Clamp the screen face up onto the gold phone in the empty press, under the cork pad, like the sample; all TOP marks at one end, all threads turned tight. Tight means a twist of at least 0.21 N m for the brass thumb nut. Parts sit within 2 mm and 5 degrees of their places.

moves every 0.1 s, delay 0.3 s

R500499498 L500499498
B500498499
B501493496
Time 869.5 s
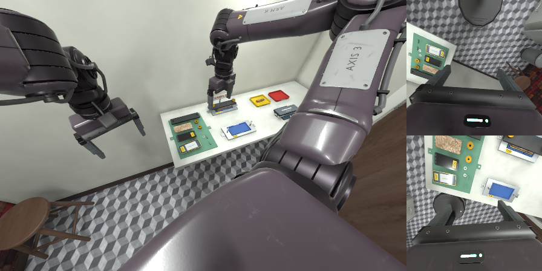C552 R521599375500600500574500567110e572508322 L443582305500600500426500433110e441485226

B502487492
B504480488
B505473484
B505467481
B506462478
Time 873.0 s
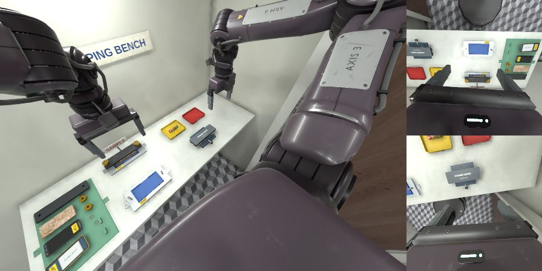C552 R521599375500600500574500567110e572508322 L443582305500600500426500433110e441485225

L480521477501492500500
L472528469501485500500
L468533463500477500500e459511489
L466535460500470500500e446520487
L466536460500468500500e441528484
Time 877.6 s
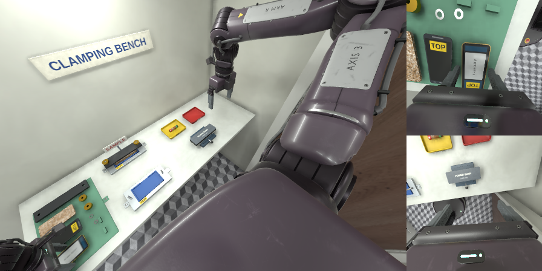C552 R522598375500600500574500567110e572508322 L382661238500600500577500437058e385551175

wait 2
L500491499
L502482500
L508472507
L516466517
L527471530500501500500
L537482541500502500500e493492543
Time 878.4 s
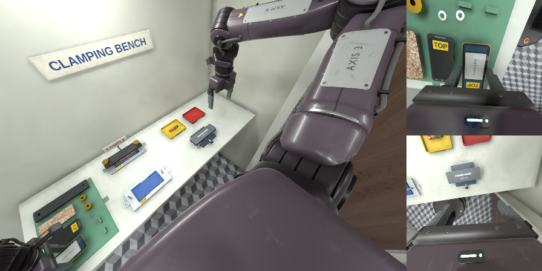C552 R522598375500600500574500567110e572508322 L383656238500600500577500437058e386549174

L541491546500503500500e495493556
L542496546500503500500
L542499545500502499500
L542500545500502499500
L542499545501502500500
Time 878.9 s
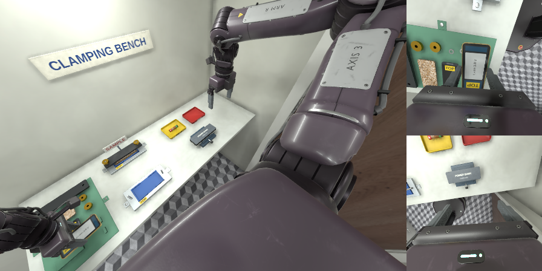C552 R521597375500600500574500567110e572508322 L400645258499600500575501434058e383546196

L542499545501502500500
L541500545500503500500
L540503544
L536512539501501500500
L529520532
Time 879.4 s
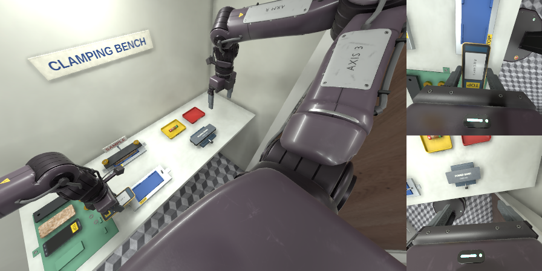C552 R522598375500600500574500567110e572508322 L422646283500600500573500431058e391549227

L516523518
L506521505
L500512499
hold
hold
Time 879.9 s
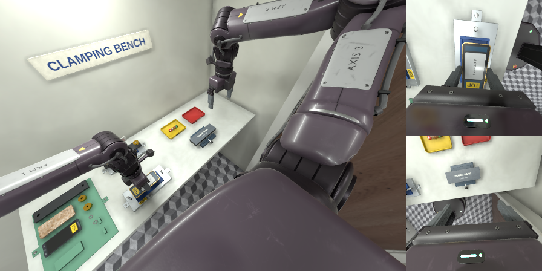C552 R521598375500600500574500567110e572508321 L437655300500600500572500430058e402556242

hold
L499501500
L498503501
L499504500
L500504499
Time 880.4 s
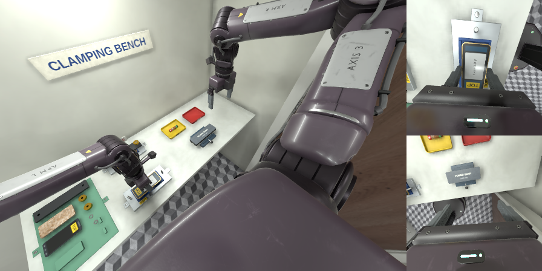C552 R521598375500600500574500567110e572508322 L437657300500600500572500430058e402557243

L500504498
L499504498
L499503499
L500502499500500500510
hold
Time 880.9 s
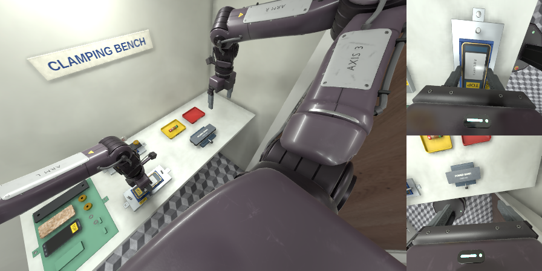C552 R521598375500600500574500567110e572508322 L437660301500600500572500430058e403558243

hold
hold
hold
hold
hold
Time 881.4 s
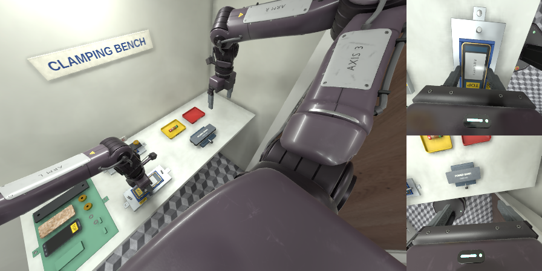C552 R521598375500600500574500567110e572508322 L437660301500600500572500430068e403559243

hold
hold
hold
L499499498
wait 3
L500489498e500491501
L498478497500498500500
L487470490500488500500
L477469482500476500500e481482479
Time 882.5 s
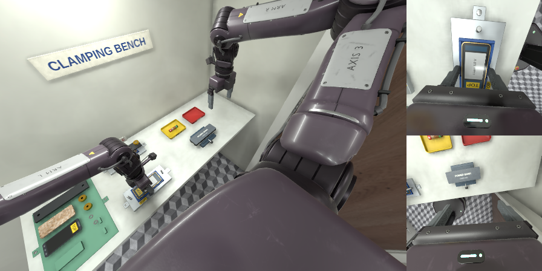C552 R521598375500600500574500567110e572508322 L436660301500600500572500430068e403557243

L469476477500463500500e479483474
L467487475500454500500e480494471
L466495476500450500500e482504470
L467499475500450500500e484507470
L467499476500450500500e486498471
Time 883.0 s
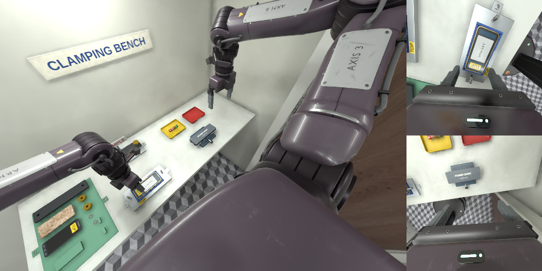C552 R521598375500600500574500567110e572508322 L426647293500600500594500467068e393549230

L467499475500450500500e489495472
L467499475500450500500
L466499475500450500500
L466501475500450500500
L466500475500450500500
